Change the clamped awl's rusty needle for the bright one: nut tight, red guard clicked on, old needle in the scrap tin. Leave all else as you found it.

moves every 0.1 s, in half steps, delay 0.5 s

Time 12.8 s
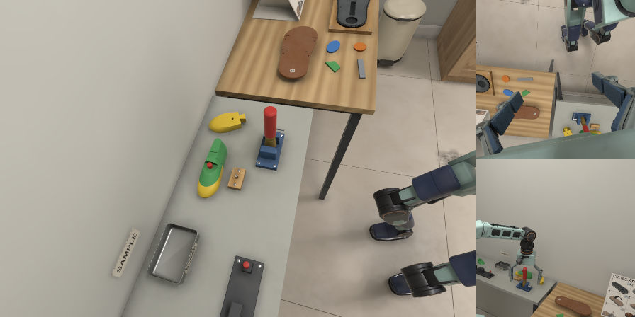C560 R604589380501600499512499401138e665506319

hold
R488502496500512503500
R470508489499532506500
R447514481499558508500
R426520472498582514500
R413524466494598516500
R407524465490606517500
R404524465487608519500
R403524463483606522500
R403524463481606521500
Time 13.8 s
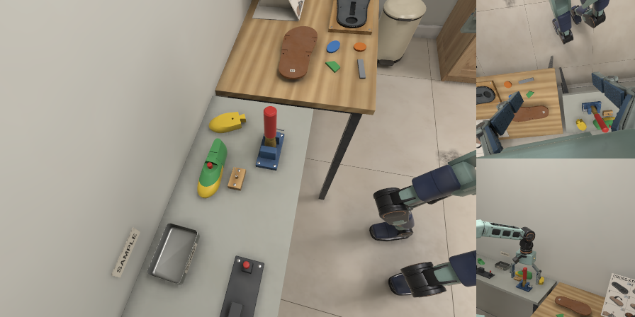C560 R596591377496600499480498402138e663505318

R403524463475606520500
R403524463472606522500
R403524463469604522500
R403524463466602521500
R399524461462602522500
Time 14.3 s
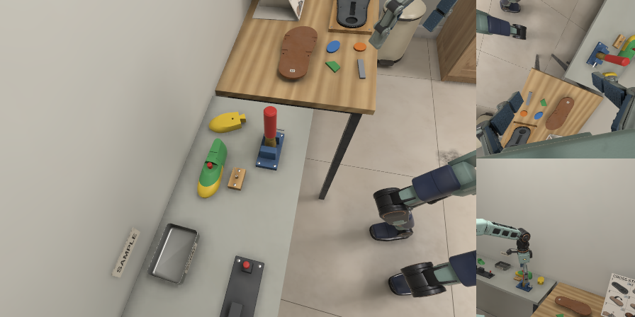C560 R570598368480598501409482464138e654505317

R403522463462598522500
R409522464459594522500
R416520468461584521500
R434516476466566517500
R449512480473550514500
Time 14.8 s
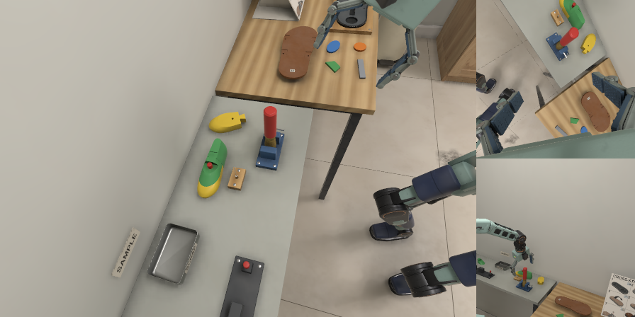C560 R544605358465594502427471561138e641506316

R465508488481534508500
R480502492489518505500
R492500499495506503500
hold
hold
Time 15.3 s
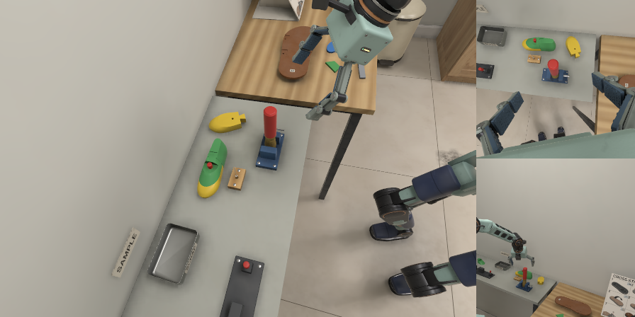C560 R523610350452588504495493600138e627508313

R499504498501500502460
R491520501500500500460
R482538503502500499460
R473550504500500500460
R472554502500500500460
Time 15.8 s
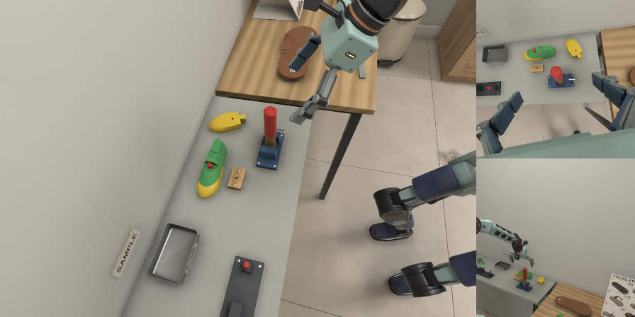C560 R519611349450586503508501600138e624509312

R473554504500500500460
R472556502500500500466
R473554504
R473552504
R478542503501502502500
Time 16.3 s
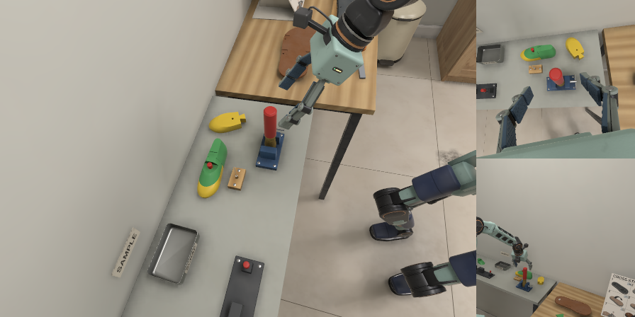C560 R515619350450586504508500600095e618512313

R484530502
R493516500
hold
hold
R500500500500500500460
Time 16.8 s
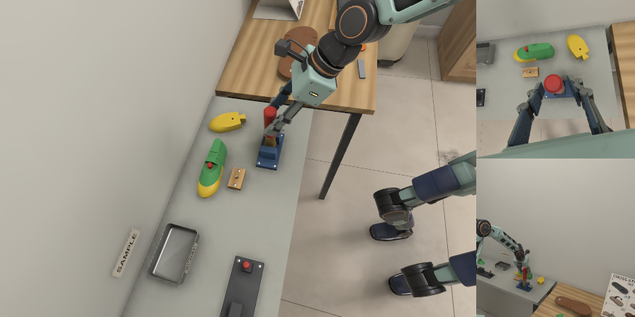C560 R507634351450587504508500600054e605519316

R500502500500500500460
R500500500500500500460
R500500500500500500460
R500500500500500500469
hold
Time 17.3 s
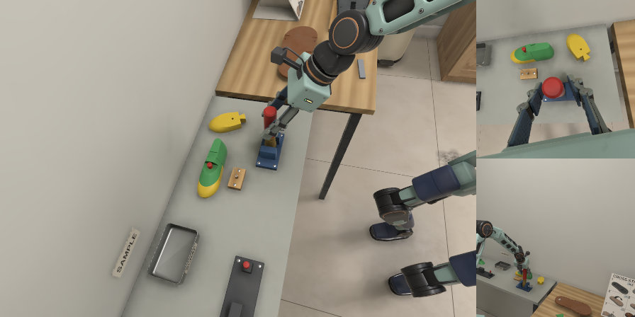C560 R506637351450586505509500600054e602521317

hold
hold
R500490500
R500478500
R500468500
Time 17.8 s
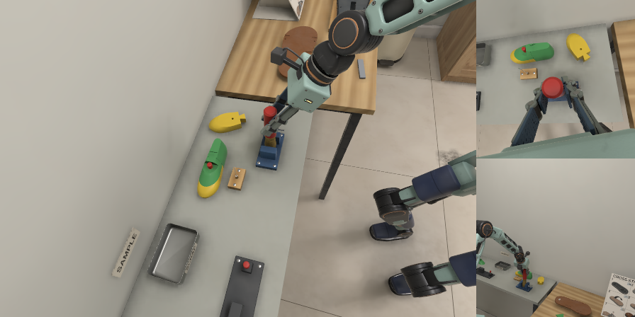C560 R506637351450586505509500600030e602521317

R502454499
R502454499
R500438500
R500426500
R501430502
R500444500
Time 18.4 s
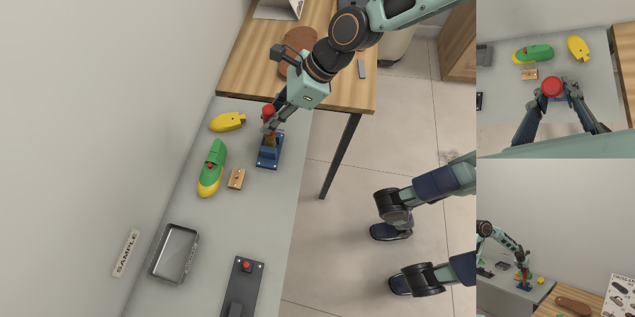C560 R506634351450586505509500600030e603520316

R500462500
R500480500
hold
hold
hold
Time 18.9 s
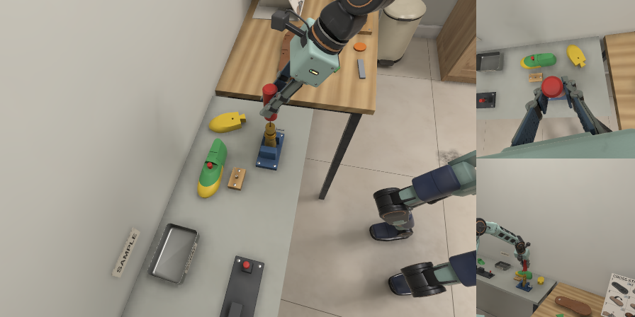C560 R506617351450586505509500600030e610516311

R498504470500494500500
R499508437500490500500
R499520412500486500500
R499538405500484500500
R498562413500484500500
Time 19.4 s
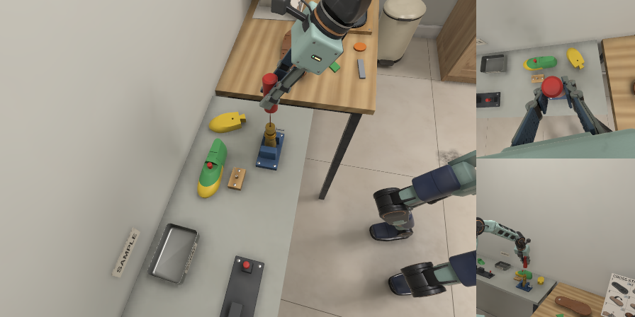C560 R506612351450586505509500600030e612514311

R498580428500484500500
R500592444498486501500
R499598457498490501500
R499592471500494500500
R501582480499496498500
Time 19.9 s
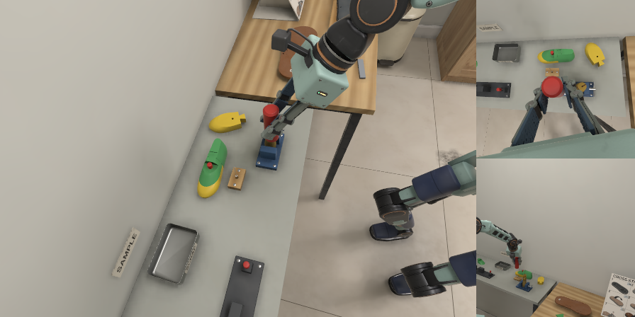C560 R506618332449586499498499600030e613514307

R500578490
R500574497498498501500
R500562500
R498542501
R500522500500500500500
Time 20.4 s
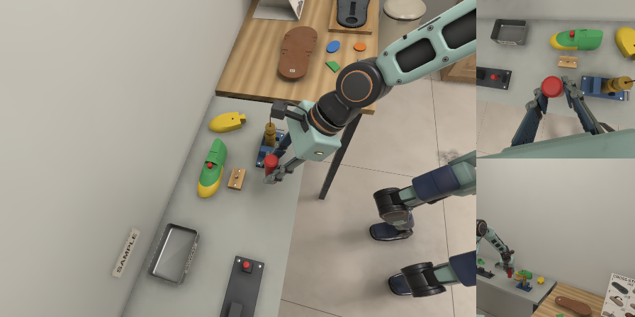C560 R505643319450586495488499599030e603520309

hold
hold
R500502500
R500502500500500500524
hold
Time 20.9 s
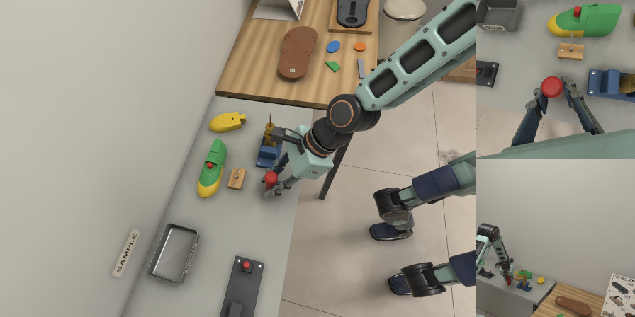C560 R505659319450586493487500599030e594528322

hold
hold
hold
hold
R500494500
R500470500
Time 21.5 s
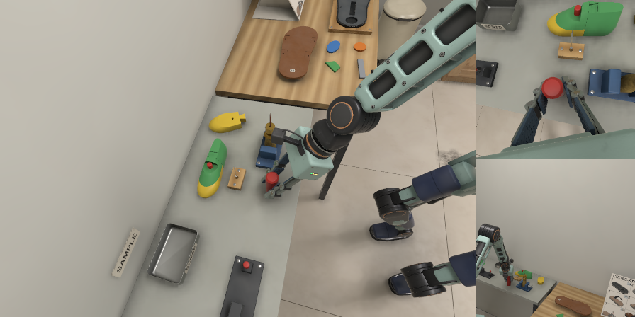C560 R505659319450586493487500599036e593528324

R502440499
R500414497
R502398499
R499394506499502496500
R500396517499508491486
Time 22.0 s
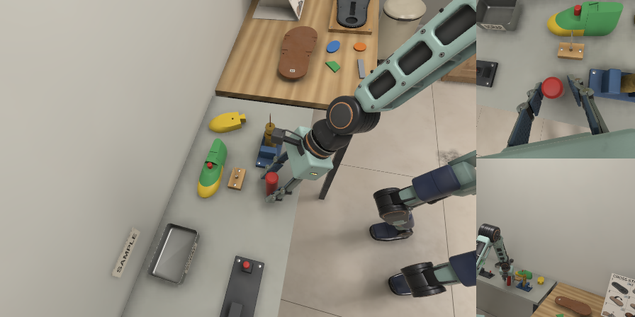C560 R505659319450586493487500599054e594528323

R500410542495518479500
R500426569493530466500
R500454593493540456500
R501480602494544450495
R502498604497546451500
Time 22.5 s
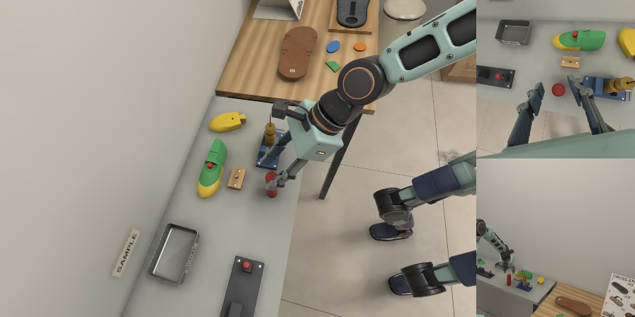C560 R505636319450586493487501599054e605519307

R501514592500542458500
R502542558500528473500
R500566527501512487500
R499576508
R500576503500502500500
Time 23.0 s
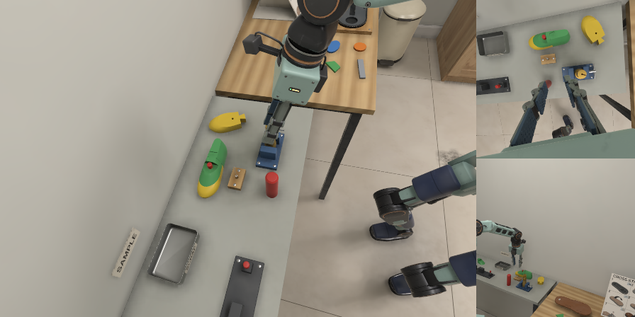C560 R506619337478598498517506598035e597525302

R500562500
R500546500
R500522500
R500508500
R500500500
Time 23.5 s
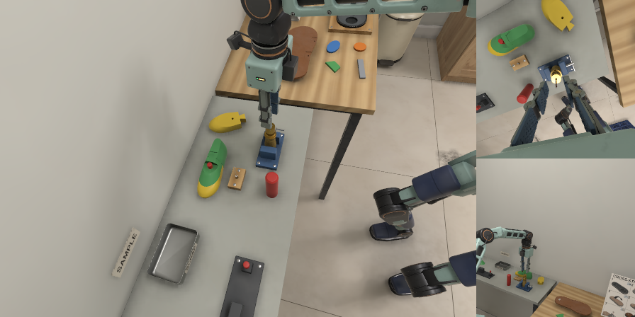C560 R506630351500600500538500592035e581541308

hold
hold
R502500499500500500495
R503500498500500500465
hold
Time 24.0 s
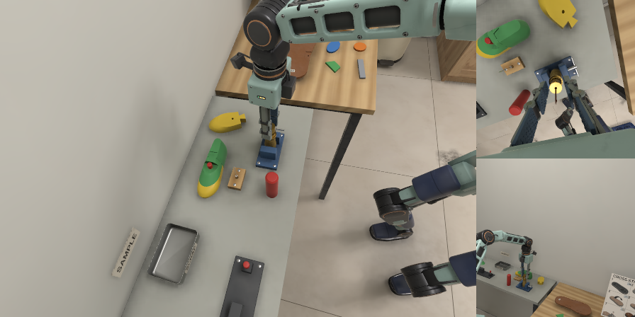C560 R506641351500600500539500592035e579544308

hold
hold
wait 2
R500498500500492500500
R500498500500454500500
R500498500500412500500
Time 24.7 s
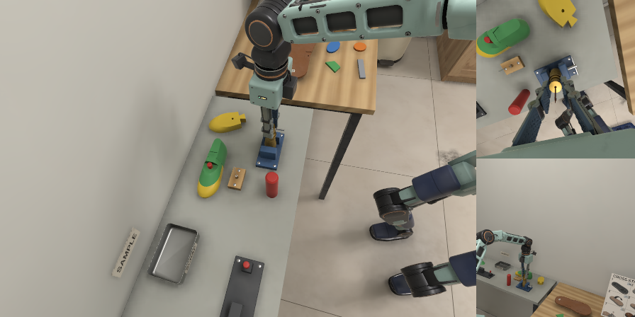C560 R507641351500600500539500592023e579544308

R500498500502392499500
R500498500502392499500
R499498498500388500500
R499498498500392500500
R499498498500392500500
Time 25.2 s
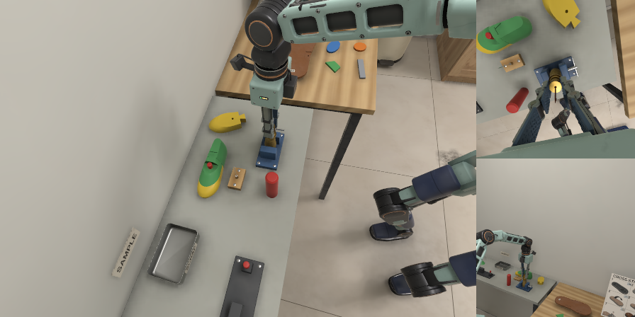C560 R507641351500600500527500596022e579543309

R499498498500390500500
R502498499500390500500
R502498499500392500500
R502498499500392500500
R502498499500390500500
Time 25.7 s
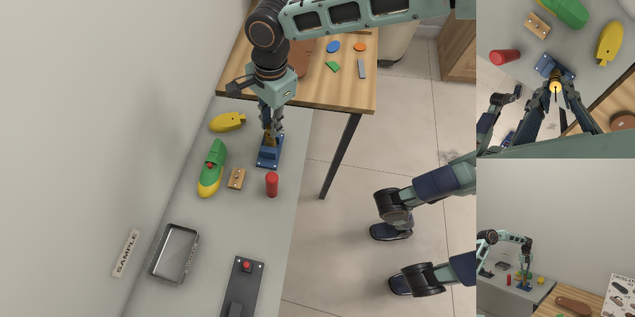C560 R507641351501600500432500573022e581541315

R502498499499390498500
R502498499500390497500
R502498499502392499500
R503498500502390499500
R503498500502388499500
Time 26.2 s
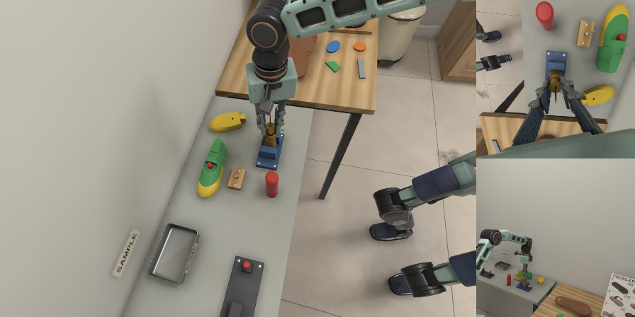C560 R507641351500600501402500480022e584538322

R503496500500390497500
R503496500502392499500
R504496502502392499500
R502496503502390499500
R502496503502390499500
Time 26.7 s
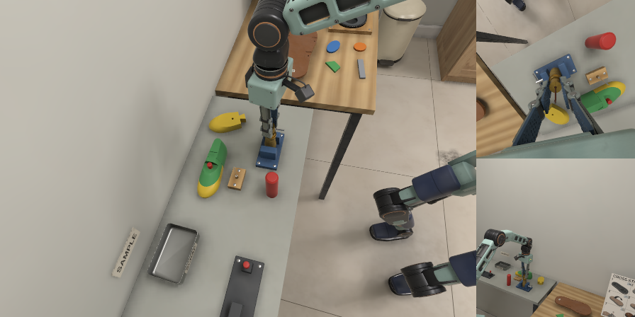C560 R506641351499600500466500406022e586538328

R502496503502390499500e509506533
R502496503502390499500
R502496503502390499500
R501496504502392499500
R501496504502390499500
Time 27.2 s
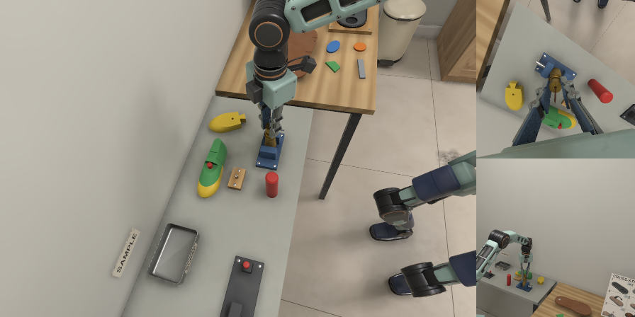C560 R506641351500600500563500422022e587538335

R501496504502390499500
R501498504503390500500
R501498504501392502500
R501498504502392499500
R501498504502398499500
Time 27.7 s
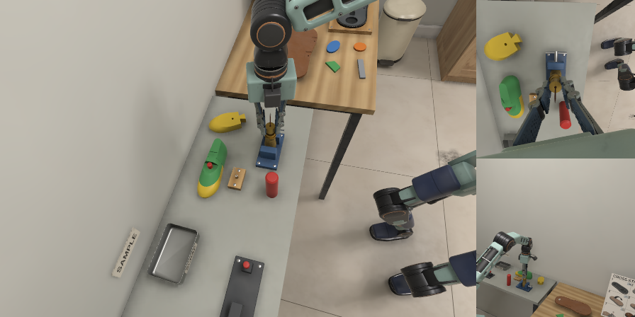C560 R507641350500600500599500514022e589540343

R501498504500436500500
hold
hold
hold
R500500500500500500500
